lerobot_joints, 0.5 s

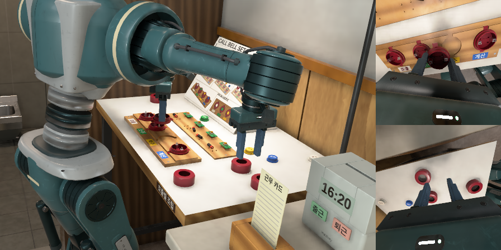R joints 61 94 -77 135 -100 77 -27, 280 -355 116, 0 0 -100, -94 34 0, 42. L joints 78 23 -96 117 75 -86 50, 331 34 88, 0 1 -100, -70 -71 -1, 51. Torso joints 464. Base. Camera -546 -920 575, 67 64 -37, 71 -70 7
{"right_j1.pos": 61.3, "right_j2.pos": 93.7, "right_j3.pos": -77.4, "right_j4.pos": 135.1, "right_j5.pos": -100.3, "right_j6.pos": 77.3, "right_j7.pos": -27.3, "right_grip.pos": 38, "left_j1.pos": 78.0, "left_j2.pos": 23.1, "left_j3.pos": -96.4, "left_j4.pos": 116.6, "left_j5.pos": 74.9, "left_j6.pos": -85.5, "left_j7.pos": 50.2, "left_grip.pos": 46, "t1.pos": 464.1, "forward.pos": 0.0, "left.pos": 0.0, "turn_left.pos": 0.0}

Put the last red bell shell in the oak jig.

{"right_j1.pos": 61.3, "right_j2.pos": 93.8, "right_j3.pos": -77.5, "right_j4.pos": 135.1, "right_j5.pos": -100.3, "right_j6.pos": 77.2, "right_j7.pos": -27.5, "right_grip.pos": 38, "left_j1.pos": 73.9, "left_j2.pos": 15.0, "left_j3.pos": -98.5, "left_j4.pos": 110.7, "left_j5.pos": 71.0, "left_j6.pos": -84.1, "left_j7.pos": 53.2, "left_grip.pos": 39, "t1.pos": 464.1, "forward.pos": 0.0, "left.pos": 0.1, "turn_left.pos": 0.0}
